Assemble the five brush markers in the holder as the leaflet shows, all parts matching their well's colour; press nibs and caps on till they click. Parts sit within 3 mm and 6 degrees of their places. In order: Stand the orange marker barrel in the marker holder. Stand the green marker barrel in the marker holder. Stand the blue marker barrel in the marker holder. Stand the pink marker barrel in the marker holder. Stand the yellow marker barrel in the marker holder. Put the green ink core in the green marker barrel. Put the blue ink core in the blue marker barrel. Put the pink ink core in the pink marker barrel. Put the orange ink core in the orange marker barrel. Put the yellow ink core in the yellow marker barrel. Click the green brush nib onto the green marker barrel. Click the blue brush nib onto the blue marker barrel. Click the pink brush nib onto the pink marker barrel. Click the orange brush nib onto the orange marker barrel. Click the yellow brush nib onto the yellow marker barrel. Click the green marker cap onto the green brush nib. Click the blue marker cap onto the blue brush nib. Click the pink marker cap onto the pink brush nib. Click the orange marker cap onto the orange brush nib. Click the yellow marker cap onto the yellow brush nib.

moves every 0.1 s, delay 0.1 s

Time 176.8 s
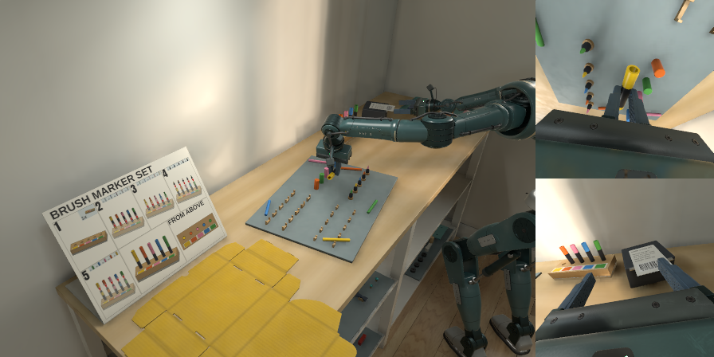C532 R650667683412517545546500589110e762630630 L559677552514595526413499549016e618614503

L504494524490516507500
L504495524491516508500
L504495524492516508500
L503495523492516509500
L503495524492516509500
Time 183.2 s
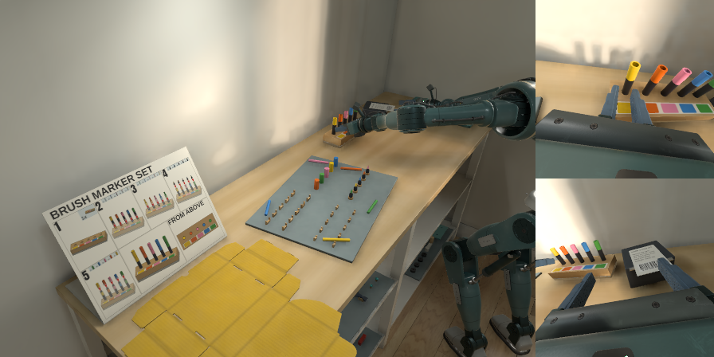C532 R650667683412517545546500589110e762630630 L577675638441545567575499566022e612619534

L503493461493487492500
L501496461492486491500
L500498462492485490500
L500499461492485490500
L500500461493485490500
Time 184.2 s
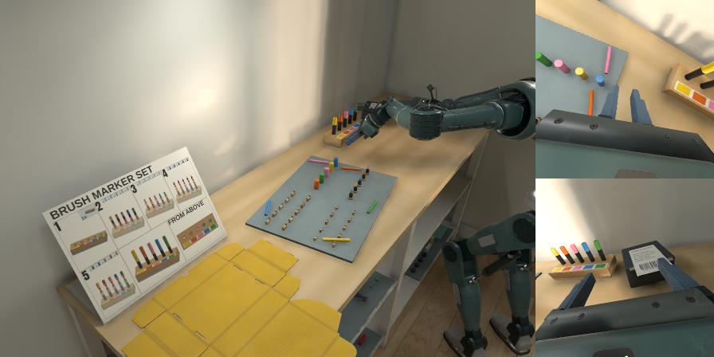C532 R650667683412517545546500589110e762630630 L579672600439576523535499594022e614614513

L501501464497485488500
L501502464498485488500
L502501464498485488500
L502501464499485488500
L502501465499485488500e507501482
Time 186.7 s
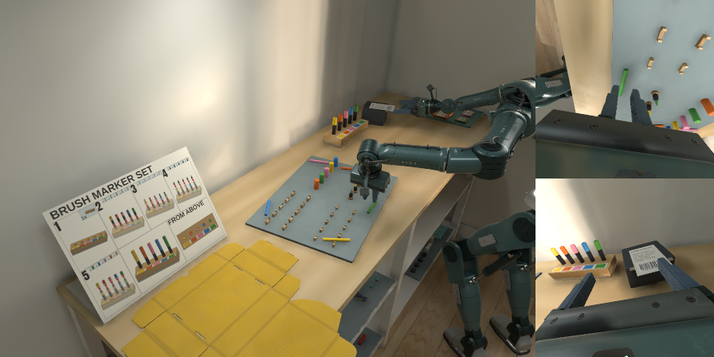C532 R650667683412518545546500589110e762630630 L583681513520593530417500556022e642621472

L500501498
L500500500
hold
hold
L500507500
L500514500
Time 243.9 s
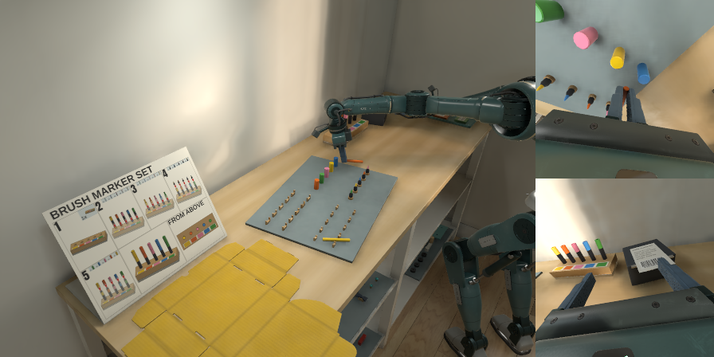C532 R651667681413517546546500589110e763629631 L574682583526596496516499599009e634627586

L500499500
hold
hold
L500496504500501502500
L500490508501503505500
L501484516502505510500
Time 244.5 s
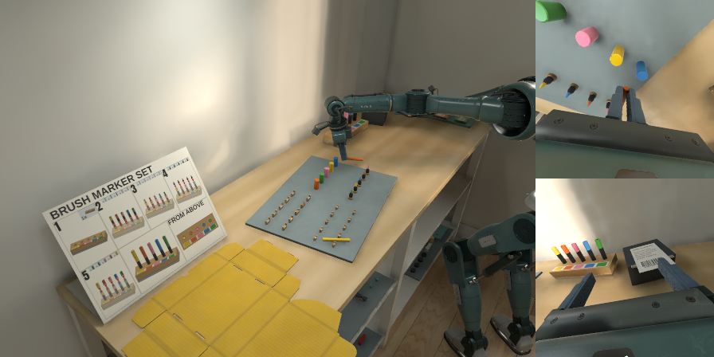C532 R651667681413518546546500589110e763629631 L574680584524597496517499599009e635626587

L501481521503507513500
L501480526503508516500e529492525
L501482527504508517500e532492524
L501483528505508517500
L500483528505508517500
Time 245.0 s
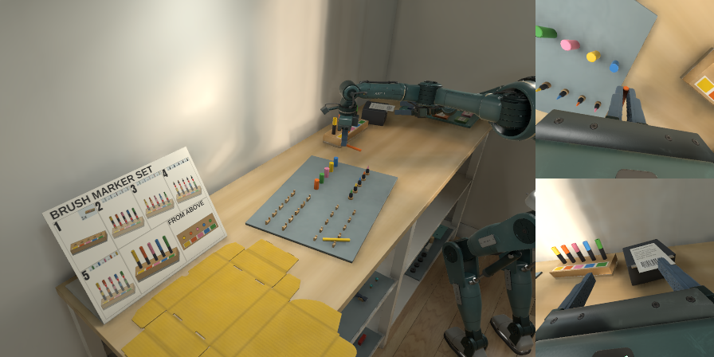C532 R651667681413518546546500589110e763629630 L574671596498600501530499595009e648622599

L500483528506508517500
L501484529507508516500
L502484529507508516500
L502484529507508516500
L502485529508508516500
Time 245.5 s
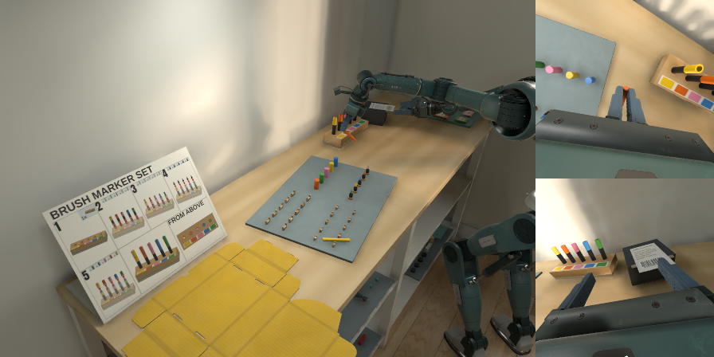C532 R651667681413518546546500589110e763629630 L575662611469594516544500590009e664622606

L501485529509508516500
L502484530509508515500
L502484530509508515500
L503485530510509515500
L503486530511509514500
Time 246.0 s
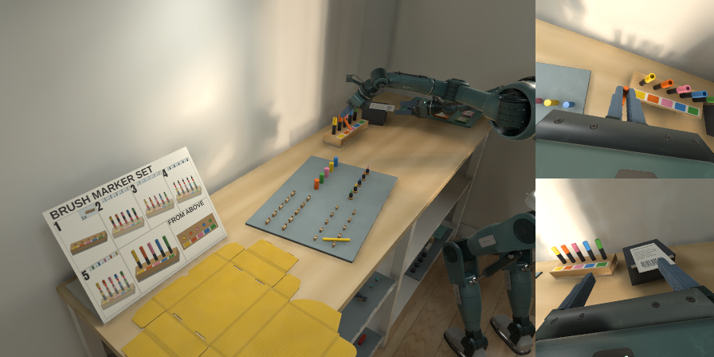C532 R651667681413518546546500589110e763629630 L576653627448578536557500582009e677624609

L503485530511508514500
L503485530511508514500
L504486530512508514500
L505487530513509513500
L505489529513508513500
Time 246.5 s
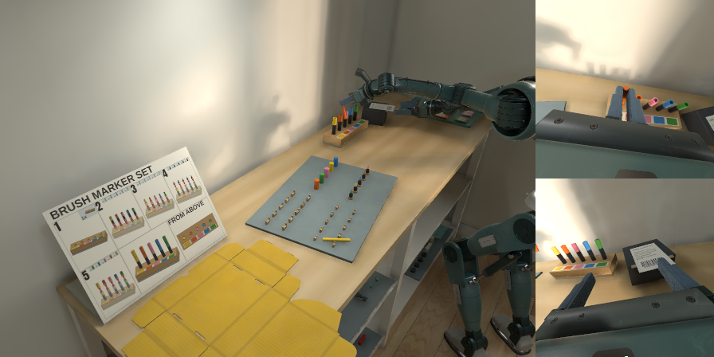C532 R651667681413518546546500589110e763629630 L578645643439553559569500572009e685628609

L505492528513508512500
L504498525511507510500
L503503520509506508500
L502507512506504505500
L501508505503502503500
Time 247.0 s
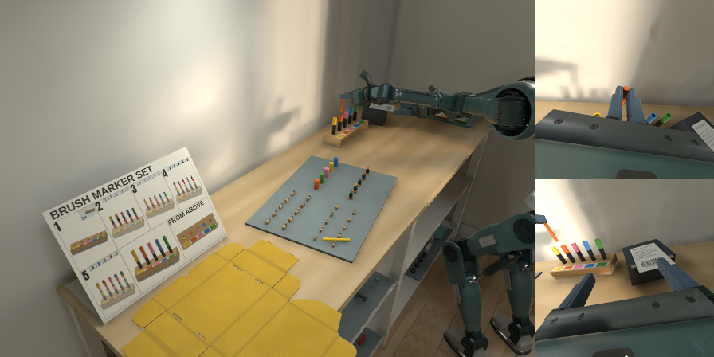C532 R651667681413518546546500589110e763629631 L581644656440529574578499563009e688636608

L500506501
hold
L500500500
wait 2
L500502500
L500504499
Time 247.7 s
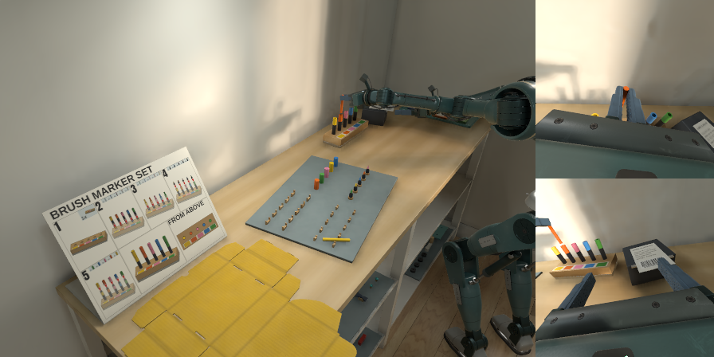C532 R651667681413518546546500589110e763629631 L581646656440527575578500562009e688639607

L500506499
L500506500
L500506500
L500506500
L500504500
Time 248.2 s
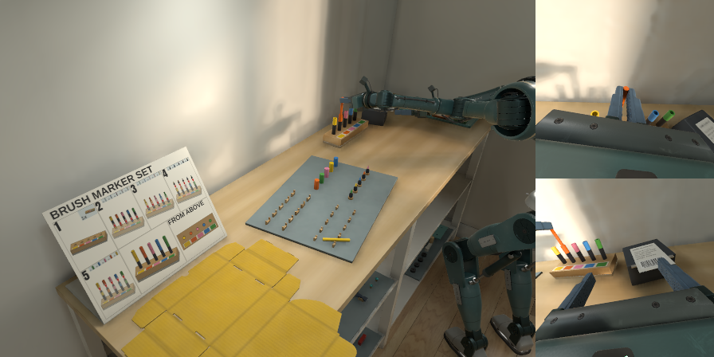C532 R651667681413518546546500589110e763629630 L581649656440527575578500562009e688640606

hold
hold
L500508500
L499516500501500499500
L499520500
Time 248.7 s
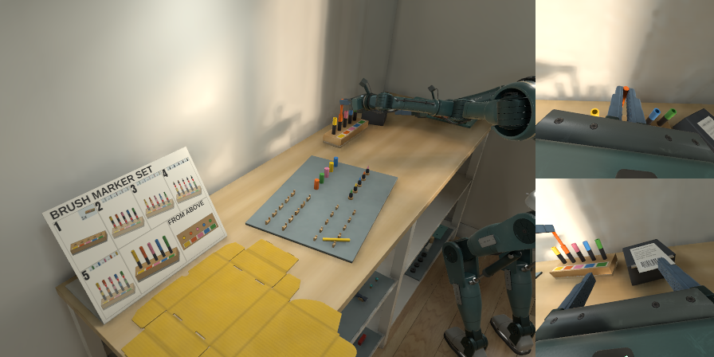C532 R651667681413518546546500589110e763629631 L581650656440527575578500562009e688641606

L500520500
L501519500
L500518500
L500512501
L500507501500500500514
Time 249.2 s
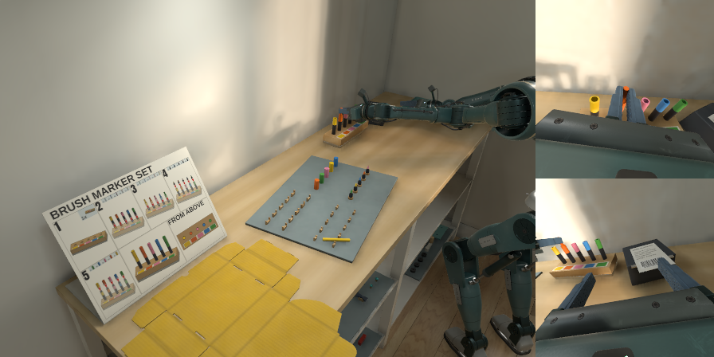C532 R651667681413518546546500589110e763629631 L581661656440527575578499562009e687646603

L500502500
hold
hold
hold
hold
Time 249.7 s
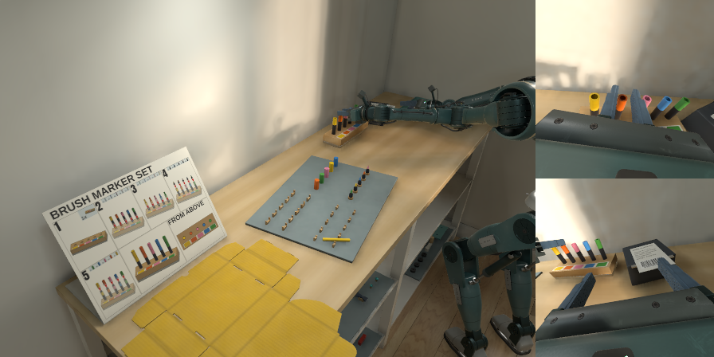C532 R651667681413518546546500589110e763629631 L581662656440527575578499562023e687647603

L502496497
L504491492499501500500
L505486483497504498500
L504485475495508497500
L502489466493512495500
L500495461491514494500
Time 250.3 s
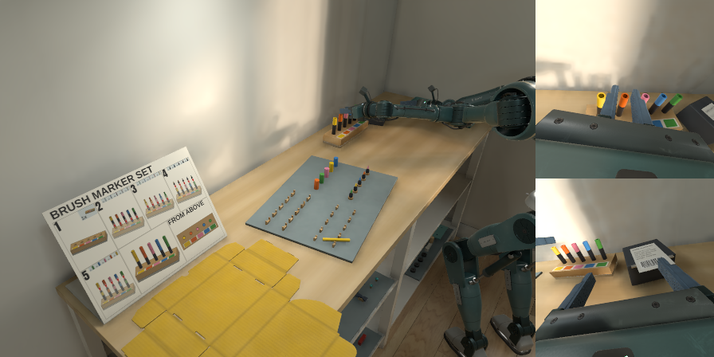C532 R651667681413517546546500589110e763629630 L582657650445531578582499558023e687646604

L499498458490515494500
L499501458490516495500
L499502457489516495500
L498503457489516496500
L498504458489517497500
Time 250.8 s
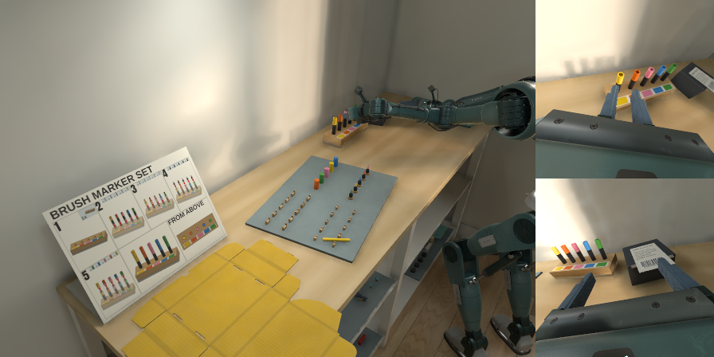C532 R651667681413518546546500589110e763629631 L582656628470549582594500534023e669647600

L497505458489516497500e460499482
L497504463490513498500e470467500
L498503470492511499500e478444511
L501502475493511499500e480445507
L500504469491513499500e477455497
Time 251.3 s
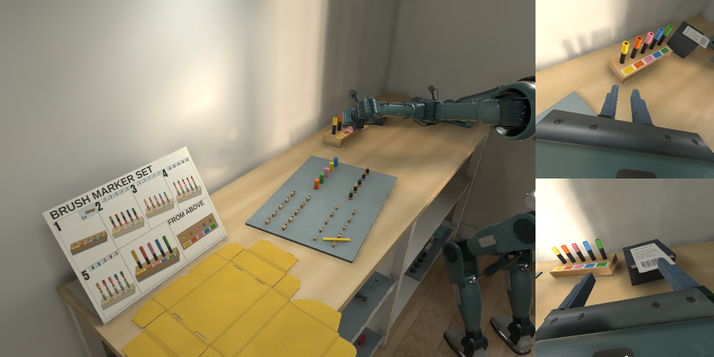C532 R651667681413517546546500589110e763629631 L581658608493564576600500509023e652635597

L498505461489515500500e473461489
L497505457488516501500e473469484
L497505457488516501500e477479483
L497505456488515502500e480488483
L496505456488515503500e480491482
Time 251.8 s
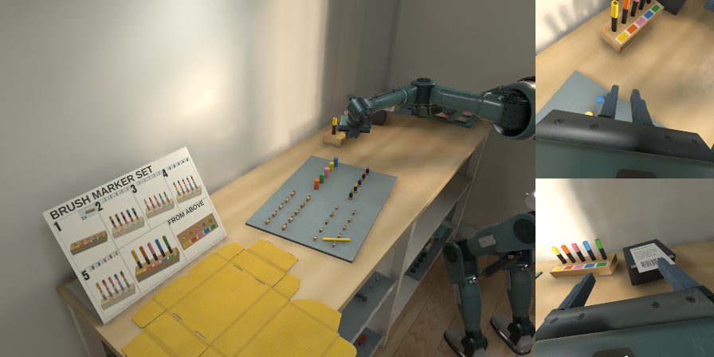C532 R651667681413518546546500589110e764629631 L579661589511577562598500483023e638617592

L495505456488516503500e482492482
L495506457489516504500e485493484
L495506457489516505500e487491484
L495506456490516505500e489491485
L494506456490516506500e490489486
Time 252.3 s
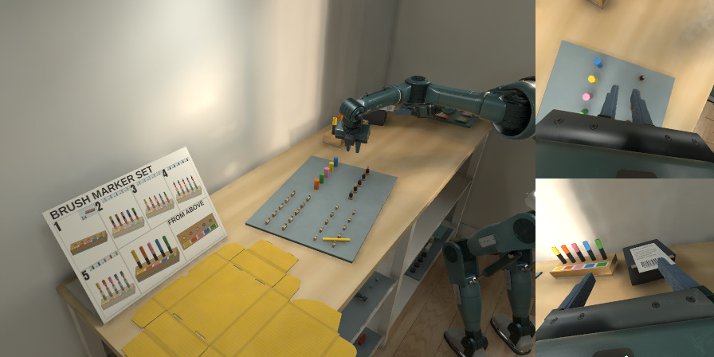C532 R651667681413518546546500589110e763629630 L577664565520589540590500455023e630612582

L493506457490515507500e492489488
L493506458490515507500e492490488
L494507456491516507500e493498489
L493507457492516508500
L492506457492516509500
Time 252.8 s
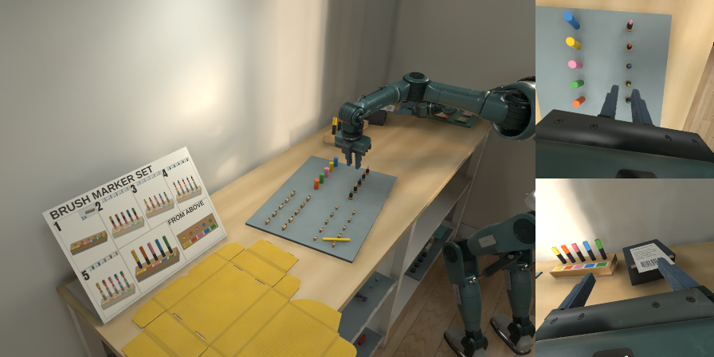C532 R651667681413518546546500589110e764629631 L573667542517597519573500432023e625608575

L492506458492516509500
L492506457493515509500
L492507457494515510500
L491507458494516510500
L491507459494516511500
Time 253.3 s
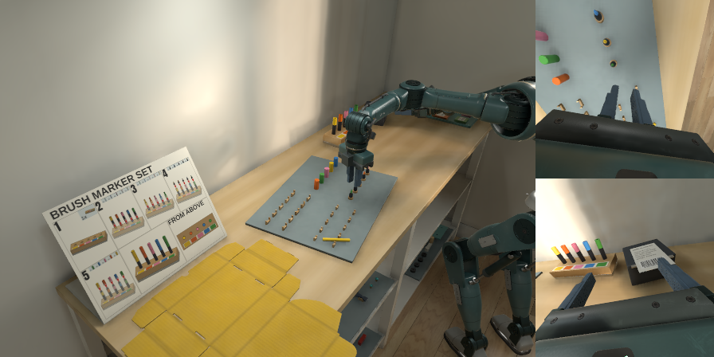C532 R651667681413518546546500589110e764629631 L569671519504600503550500414023e621613570

L491507459495516511500
L491508459496516511500
L491508459497516511500
L491508460498515511500
L491509461498515512500
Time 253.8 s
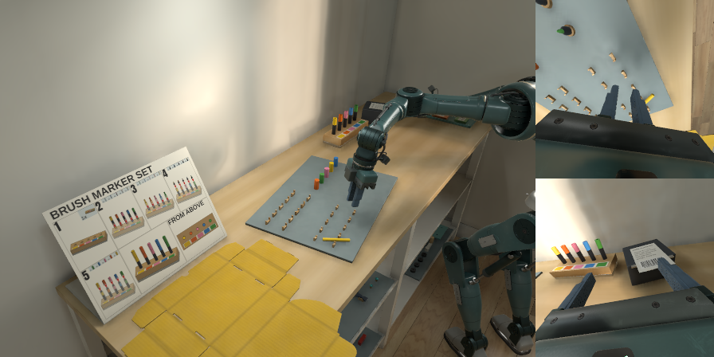C532 R651667681413518546546500589110e764629631 L564675497484599496523500403023e617616560

L491511463498515512500
L492512465499514511500
L494511472499511508500
L496510482500508506500
L497506492500504503500
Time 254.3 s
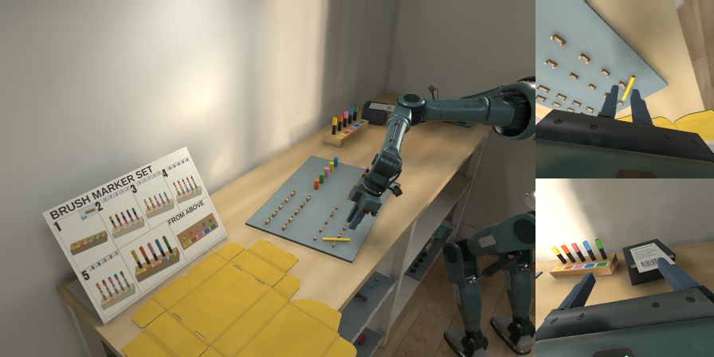C532 R651667681413518546546500589110e764629631 L560680479465594501498500400023e613616544

L499502497
hold
hold
hold
L499506500
L498513499500501501500
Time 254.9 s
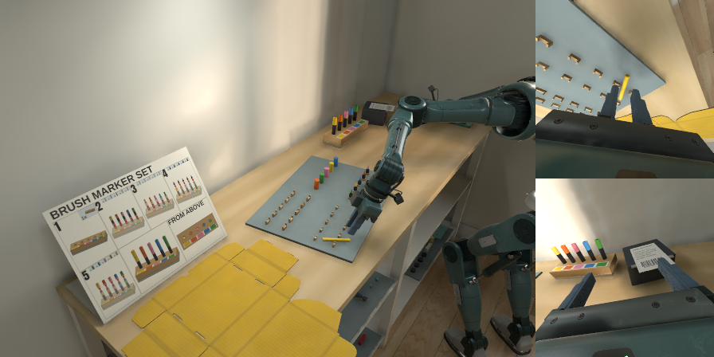C532 R651667681413518546546500589110e764629631 L559682476463593502494500400023e612616541

L497519499
L498521499
L499517500
L500510500
hold
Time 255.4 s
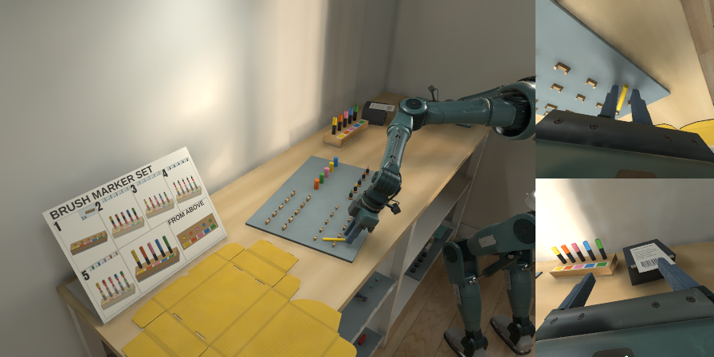C532 R651667681413518546546500589110e763629631 L558690476462592503494500400023e612617538

hold
L500500500
L500500500499500500477
hold
L500500500500500500500
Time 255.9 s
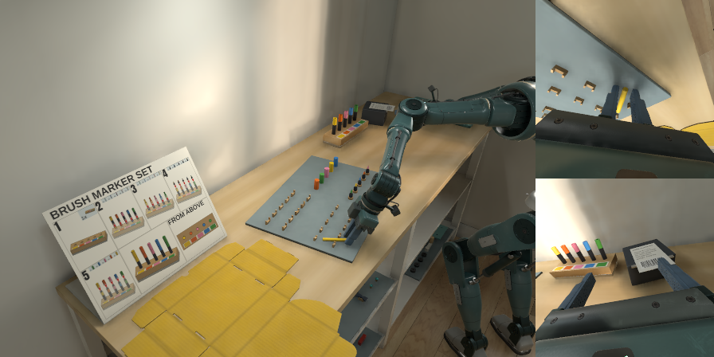C532 R651667681413518546546500589110e763629631 L558692476462592502494500400022e612617538

hold
hold
hold
L500498500
L500496500
L500490500
